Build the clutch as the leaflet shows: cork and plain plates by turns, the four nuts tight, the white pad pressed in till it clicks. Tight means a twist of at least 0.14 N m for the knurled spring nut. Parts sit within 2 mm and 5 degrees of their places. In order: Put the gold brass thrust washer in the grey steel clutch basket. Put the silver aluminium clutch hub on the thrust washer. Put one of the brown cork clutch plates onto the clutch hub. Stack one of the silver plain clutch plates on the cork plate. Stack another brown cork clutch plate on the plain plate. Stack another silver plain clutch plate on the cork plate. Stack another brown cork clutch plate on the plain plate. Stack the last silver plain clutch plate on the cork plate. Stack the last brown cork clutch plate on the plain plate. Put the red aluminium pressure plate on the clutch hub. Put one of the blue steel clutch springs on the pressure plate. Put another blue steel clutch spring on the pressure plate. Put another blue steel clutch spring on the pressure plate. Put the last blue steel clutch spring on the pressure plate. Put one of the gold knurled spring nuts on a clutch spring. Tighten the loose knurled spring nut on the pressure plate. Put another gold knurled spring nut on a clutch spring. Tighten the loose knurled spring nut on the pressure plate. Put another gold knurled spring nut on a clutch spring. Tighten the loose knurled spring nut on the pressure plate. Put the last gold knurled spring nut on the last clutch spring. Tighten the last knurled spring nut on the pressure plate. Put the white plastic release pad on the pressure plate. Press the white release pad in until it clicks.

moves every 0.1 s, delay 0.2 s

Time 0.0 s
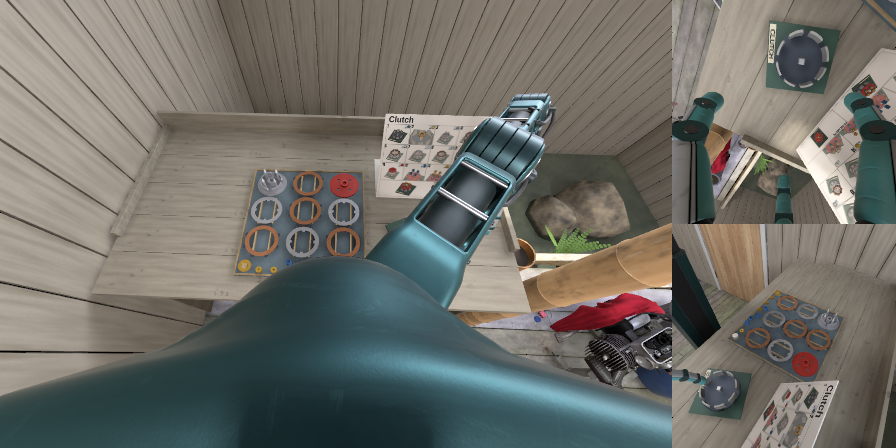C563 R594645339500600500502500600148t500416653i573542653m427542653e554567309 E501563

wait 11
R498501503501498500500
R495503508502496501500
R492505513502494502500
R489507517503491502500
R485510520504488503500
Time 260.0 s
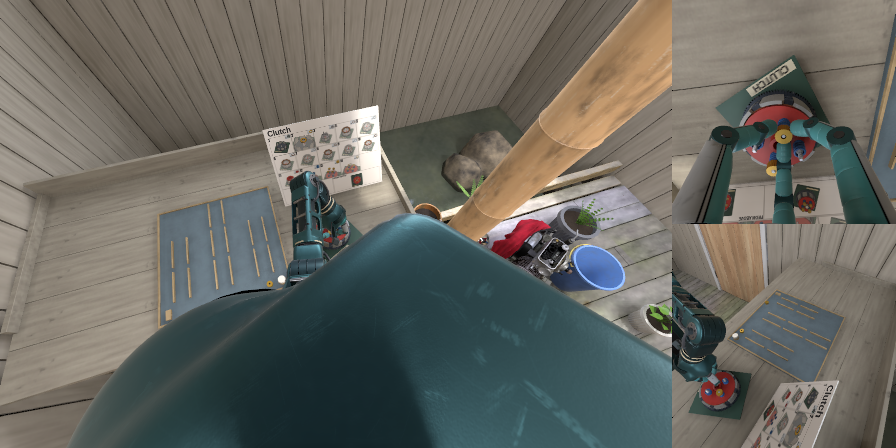C563 R494696341500600500403500526020t500481652i515509651m484509652e483633281 E447563

R500500499500450500500
R500500500500450500500m499501501
R500500500501451500500t500499500i501501501
R500500499501451500500i502501501
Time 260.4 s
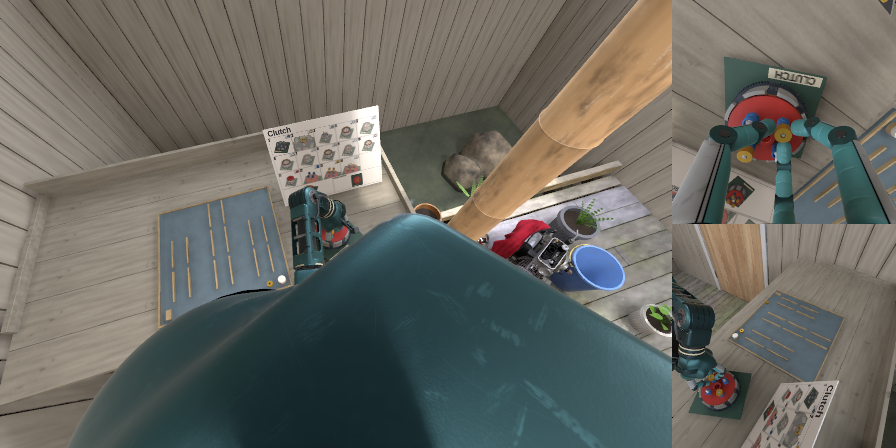C563 R494696342500600499412499453022t500480652i516509651m484509651e485639268 E447563

R501500499501454500500m499501500
R501500500501472500500
R501500501501490500500
hold
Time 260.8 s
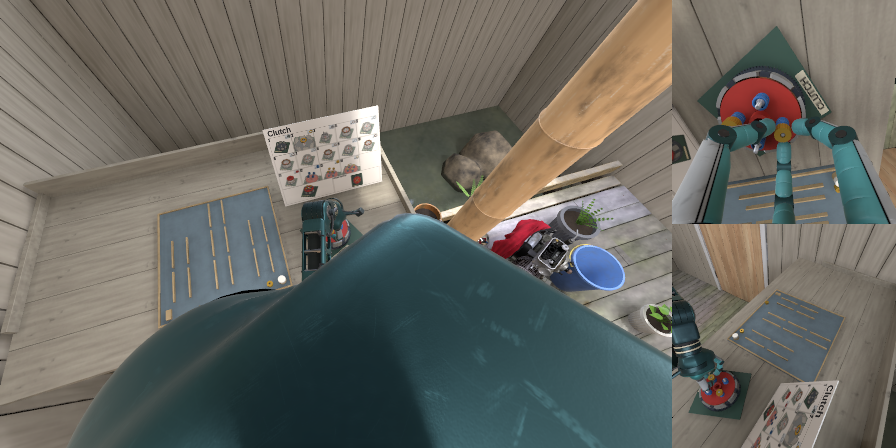C563 R494696342500600500465500407024t500479652i517510652m482510652e488642259 E447563

hold
R500500499t500502500i498499500m502499500
R500500499499501500500t500505500i496498500m504498500
R500500499499502500500
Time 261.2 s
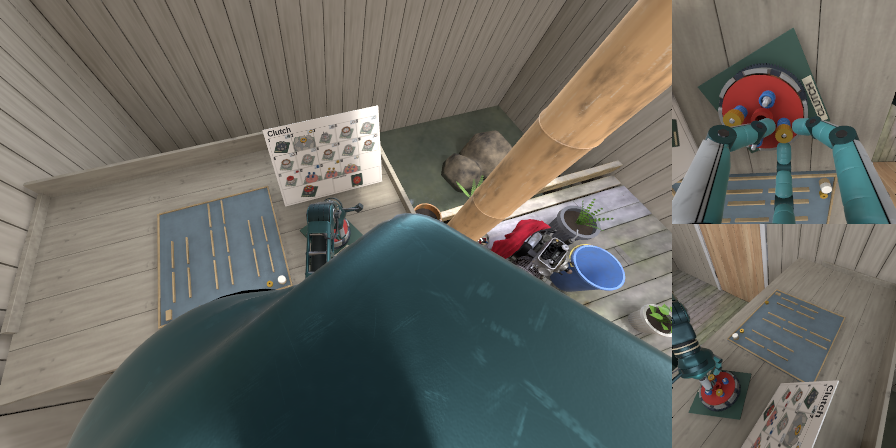C563 R494696342500600501473501404025t500479652i518510652m482511652e488642258 E447563

R500500500500503500500t500502500i499499500m501499500
R500500500500505500500t500503498i497498498m503498498
R500500499500511500500t500506497i493496496m507496496
R499500499500526500500t500508496i491495495m510494495
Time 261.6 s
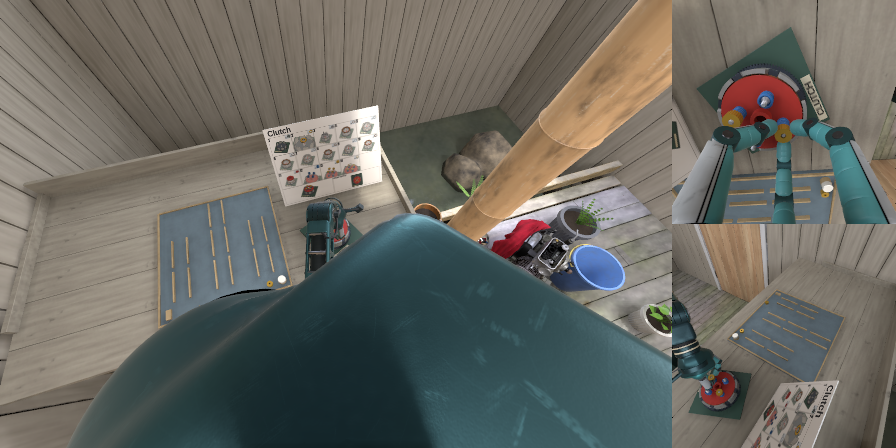C563 R494696342500600500470500404019t500482653i515509652m484509652e488642259 E447563

R499500500500539500500m509495495
R500500500500546500500t500509496i492495496m509495496
R500500500500548500500
R500499500500547500500
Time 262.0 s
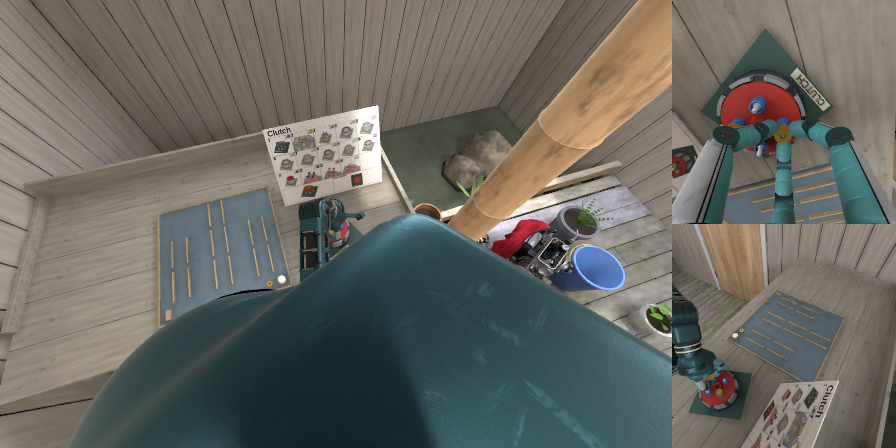C563 R494696341500600500439500421016t500483652i514508651m486508651e486641262 E447563

R500499500500547500500
R500500500499547500500
R500500500499547500500
R500499500500547500500
